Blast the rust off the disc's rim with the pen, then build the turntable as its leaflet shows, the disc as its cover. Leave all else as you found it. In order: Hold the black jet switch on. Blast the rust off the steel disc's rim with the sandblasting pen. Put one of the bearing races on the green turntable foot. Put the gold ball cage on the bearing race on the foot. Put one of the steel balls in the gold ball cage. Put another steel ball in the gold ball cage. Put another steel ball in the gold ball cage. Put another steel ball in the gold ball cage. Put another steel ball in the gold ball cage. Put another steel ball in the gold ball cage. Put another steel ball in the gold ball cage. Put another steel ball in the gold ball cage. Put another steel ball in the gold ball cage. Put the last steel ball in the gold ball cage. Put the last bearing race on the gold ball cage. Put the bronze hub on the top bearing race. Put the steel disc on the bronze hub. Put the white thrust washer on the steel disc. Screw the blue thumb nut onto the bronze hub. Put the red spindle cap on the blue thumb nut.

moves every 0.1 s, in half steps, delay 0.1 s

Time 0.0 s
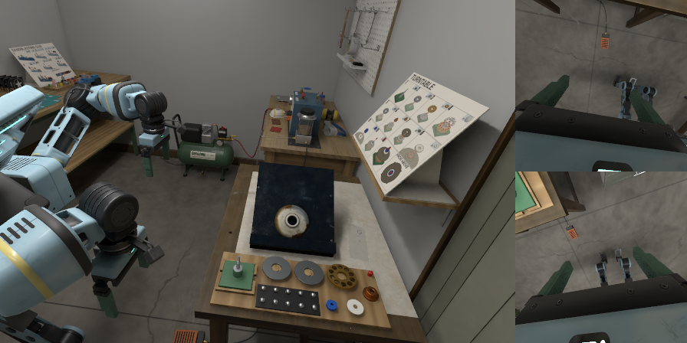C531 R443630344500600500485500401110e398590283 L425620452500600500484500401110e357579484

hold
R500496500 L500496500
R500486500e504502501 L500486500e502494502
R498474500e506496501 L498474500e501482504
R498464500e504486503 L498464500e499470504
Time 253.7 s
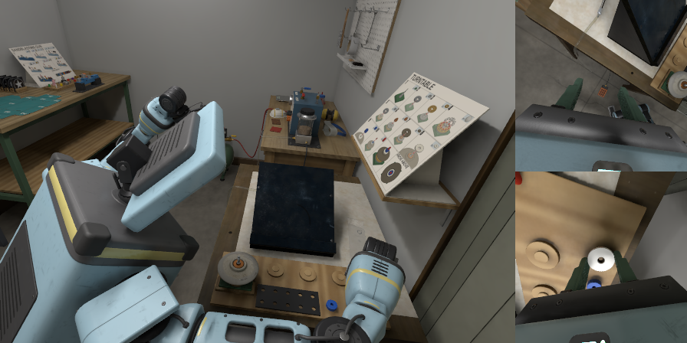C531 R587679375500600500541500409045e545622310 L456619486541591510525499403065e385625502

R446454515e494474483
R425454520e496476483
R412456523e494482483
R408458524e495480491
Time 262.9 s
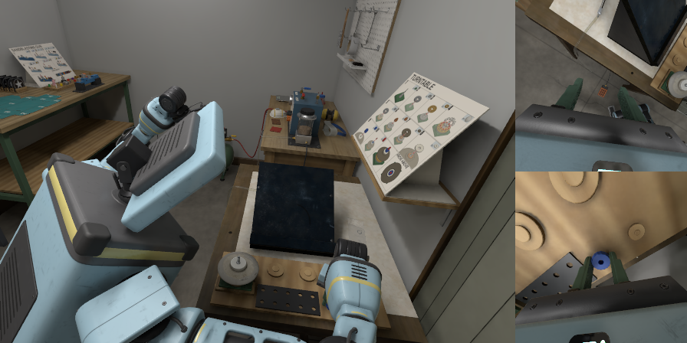C531 R569682375500600499587500451030e543623303 L456619486541590510525499403065e385625502

R500484502500500500492
R498470502500498500500e498484498
R483460506500488500500e498478500
R468458510500478500500
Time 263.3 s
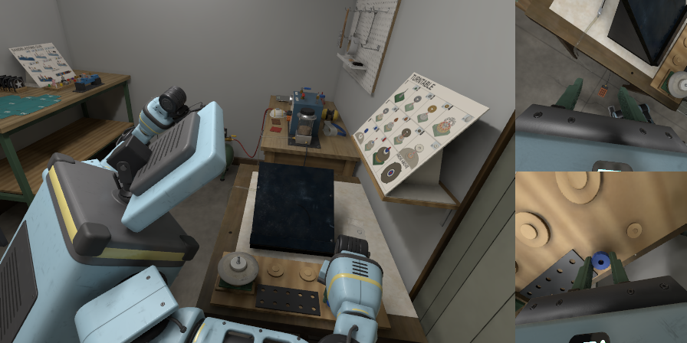C531 R568678375500600500588500452030e543621303 L456619486541591510525499403065e385625502

R458460515500470500500
R451468516500466502500
R449468517500464502500
R448468515500464500500
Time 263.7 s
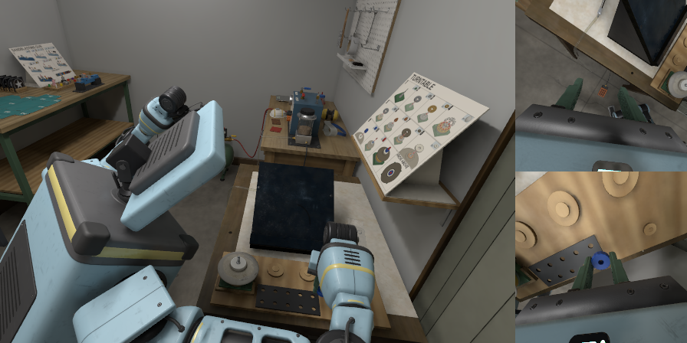C531 R560671378500600500595500470030e543618303 L456619486541591510525499403065e384625502

R448468515500464500500
R450468515500464502500
R451470516500466502500e499480510
R450470515502466500500
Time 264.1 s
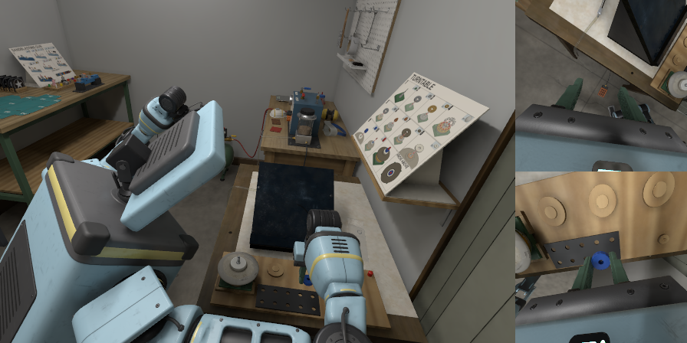C531 R549664381500600499600500497030e543616305 L456619486541590510525499403065e384625502

R448470515500464500500
R449470517500464500500
R449476517500464502500
R447478517500464502500
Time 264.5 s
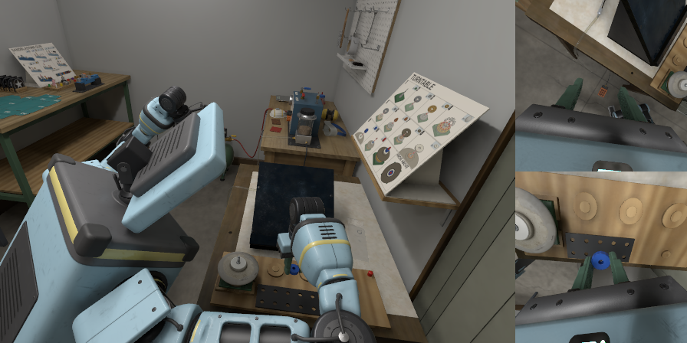C531 R538658384500600500597500523030e543612308 L456619486541590510525499403065e385625502

R445482517500464500500
R445486517500466500500
R445490517500466502500
R445492517500464502500e501486526
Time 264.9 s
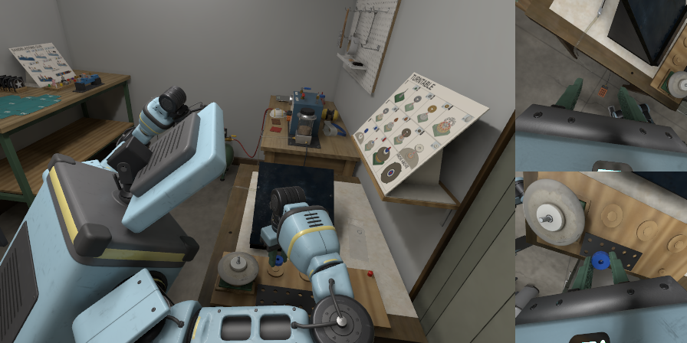C531 R525653389500600499586500551030e543610314 L456619486541590510525499403065e385625502

R443496517502464500500
R443498519502464500500
R443502519500464502500
R443502519500464502500
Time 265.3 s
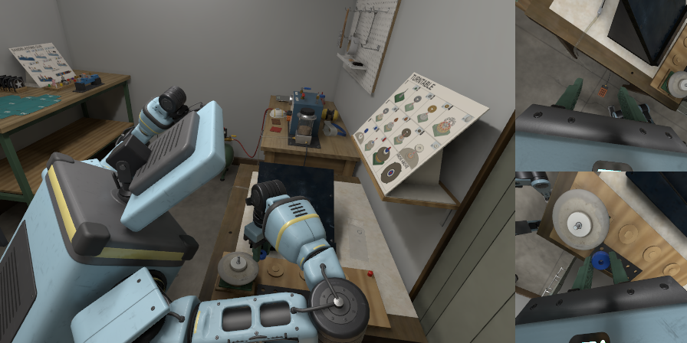C531 R513653392500600500569500572030e543608321 L456619486541591510525499403065e384625502

R443502517500464500500
R445502517500466500500
R456508512500468500500e496494534
R471516508500472500500
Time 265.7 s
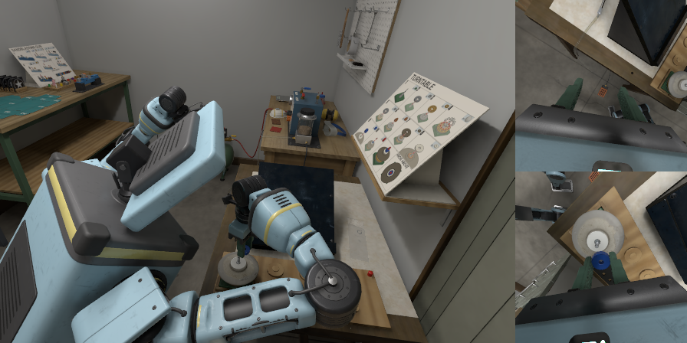C531 R501653396500600499548501588030e543607330 L456619486541591510525499403065e385625502

R487518504502480500500
R496516501500488502500
R500508500500494502500
R500502500500498500500
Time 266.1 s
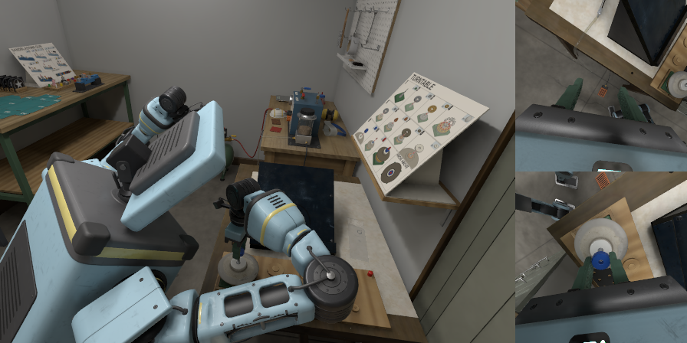C531 R498657397499600499535501594030e543608333 L456619486541590510525499403065e384625502

hold
hold
hold
hold
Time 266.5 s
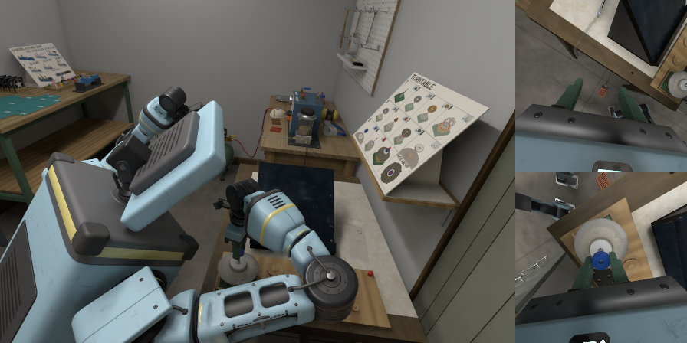C531 R498657397500600500535501594030e543608333 L456619486541590510525499403065e384625502

hold
hold
hold
hold
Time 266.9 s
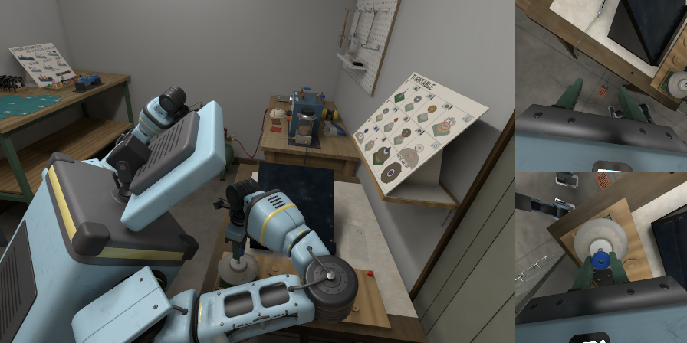C531 R498657397500600500535501594030e543608333 L456619486541590510525499403065e384625502

hold
hold
hold
hold
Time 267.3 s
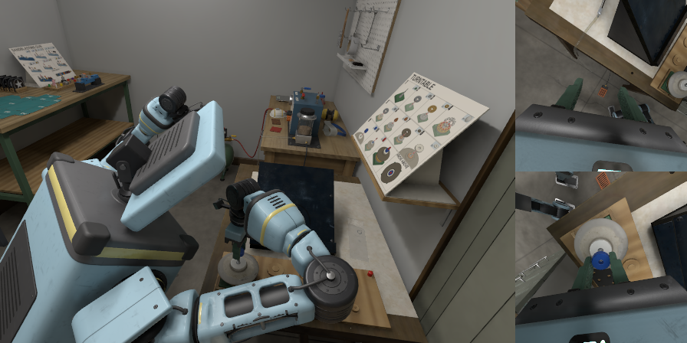C531 R498657397500600500535501594030e543608333 L456619486541590510525499403065e384625502

hold
hold
hold
hold
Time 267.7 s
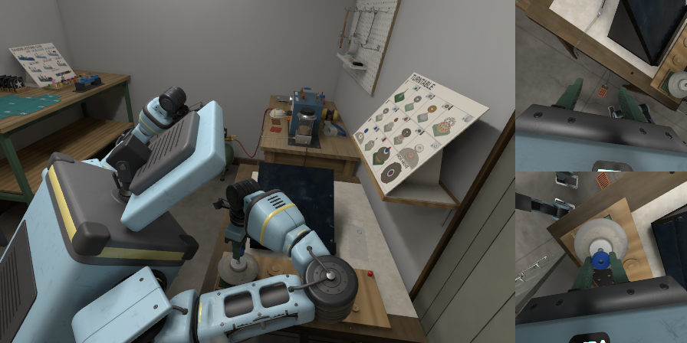C531 R498657397500600500535501594030e543608333 L456619486541590510525499403065e384625502

hold
hold
hold
hold
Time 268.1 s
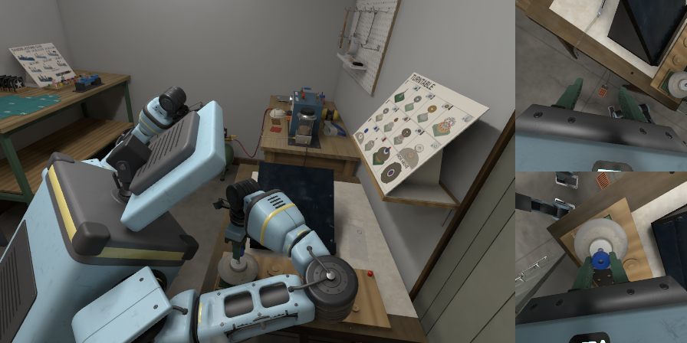C531 R498657397500600500535501594030e543608333 L456619486541590510525499403065e384625502

hold
hold
hold
hold
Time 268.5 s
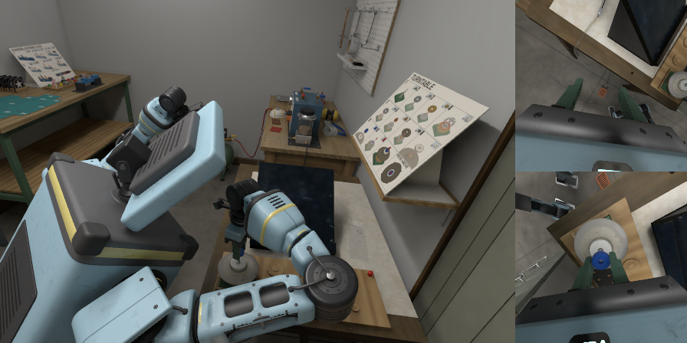C531 R498657397500600500535501594030e543608333 L456619486541590510525499403065e384625502

hold
hold
hold
hold
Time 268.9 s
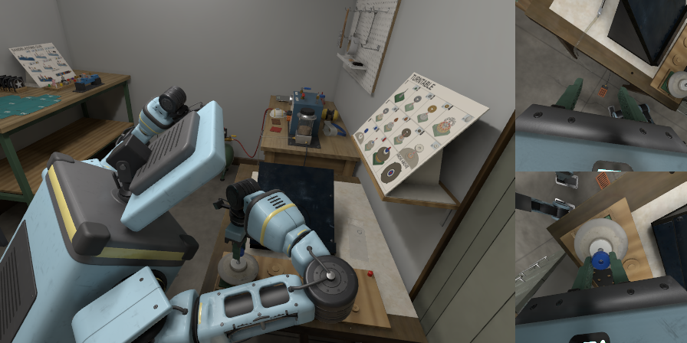C531 R498657397500600500535501594030e543608333 L456619486541590510525499403065e384625502

hold
hold
hold
hold
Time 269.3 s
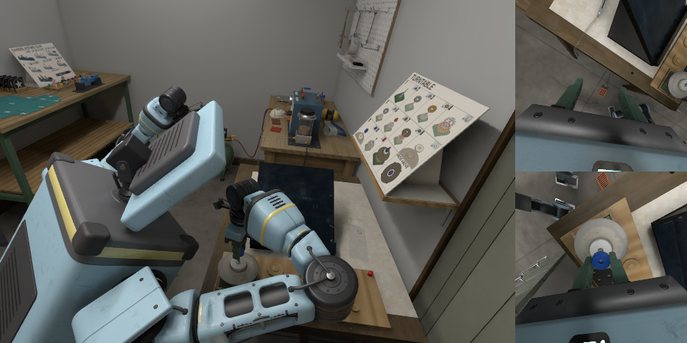C531 R498657397500600500535501594030e543608333 L456619486541590510525499403065e384625502

hold
hold
hold
hold
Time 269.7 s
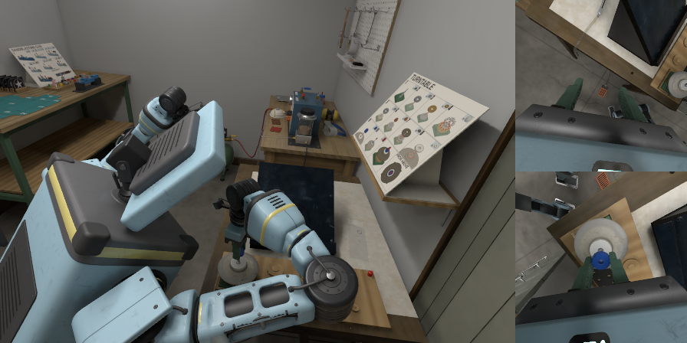C531 R498657397500600500535501594030e543608333 L456619486541590510525499403065e384625502

hold
hold
hold
hold
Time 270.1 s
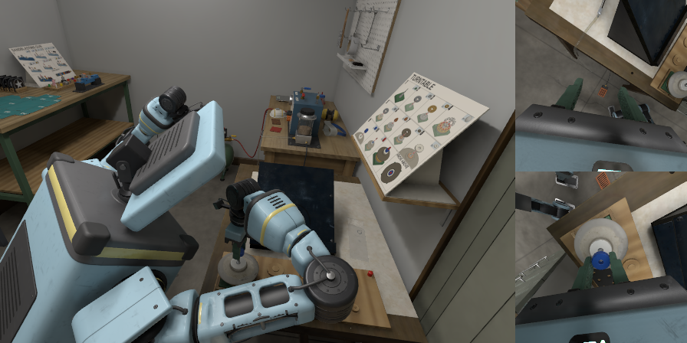C531 R498657397500600500535501594030e543608333 L456619486541590510525499403065e384625502

hold
hold
hold
hold
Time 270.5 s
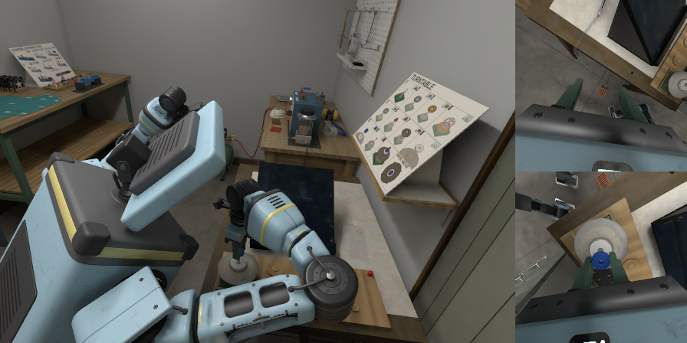C531 R498657397500600500535501594030e543608333 L456619486541590510525499403065e384625502

hold
hold
hold
R502506498
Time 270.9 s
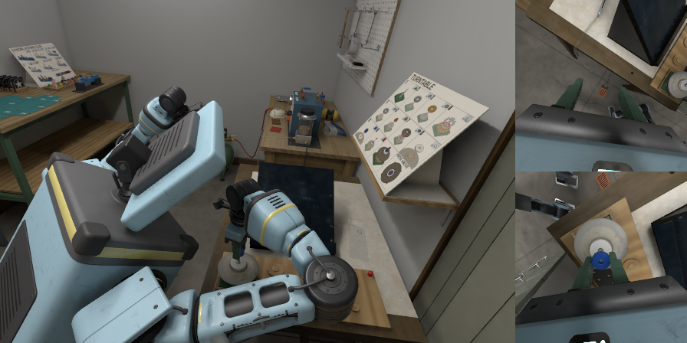C531 R498657397500600500535501594030e543608333 L456619486541590510525499403065e384625502

R505512495
R503520496
R500526498
R500528500
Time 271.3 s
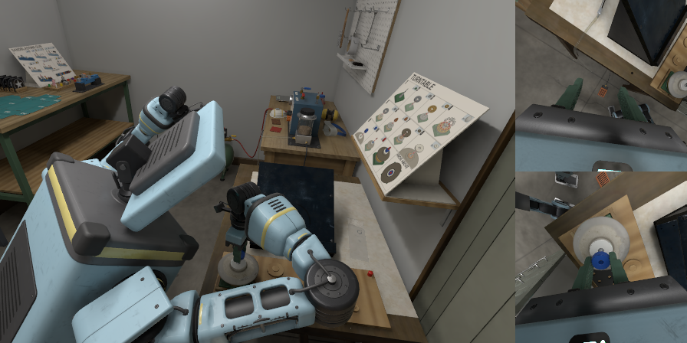C531 R499659396499600500535500594029e543610333 L456619486541590510525499403065e384625502

R502528500
R502518498500500498500
R502512498500500498504
hold
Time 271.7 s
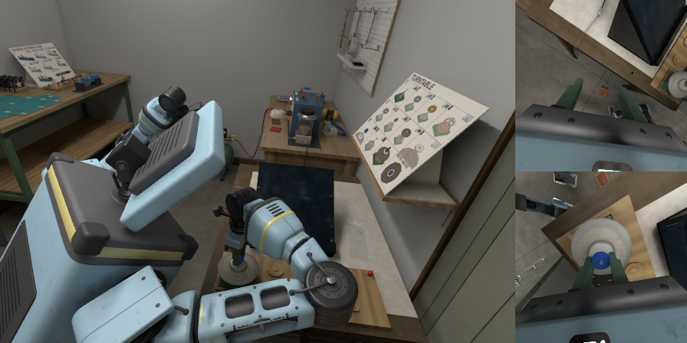C531 R498664396500600500535500594029e543612333 L455619486541590510525499403065e384625502

R502502498
hold
hold
hold
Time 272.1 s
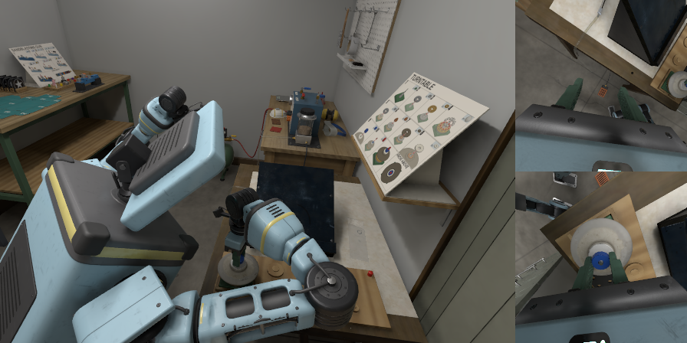C531 R498664396500600500535500594029e544612333 L456619486541590510525499403065e384625502

hold
hold
R502502498500542500500e499490496
R502502498500584500500
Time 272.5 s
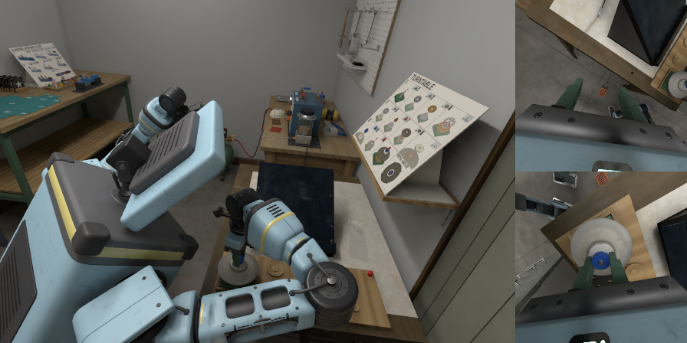C531 R498664396500600500535500594029e544612333 L456619486541590510525499403065e384625502

R502502498500602500500
R504502499498604500500e496486499
R504502501498606500500
R504502501500606498500e497480496
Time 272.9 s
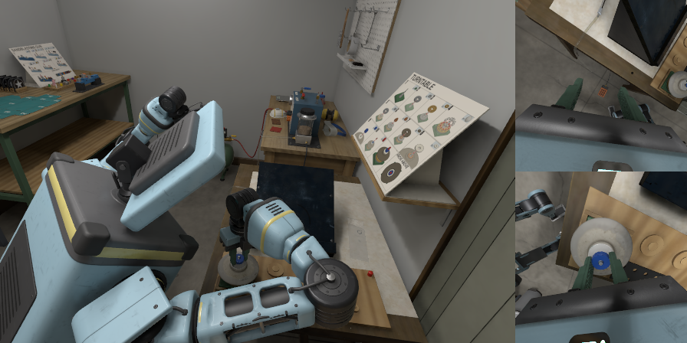C531 R498664396500600500590500543029e543609332 L456619486541591510525499403065e384625502

R504502501500606498500
R504502501500606498500
R504502501500606500500e494482497
R504502501500604500500
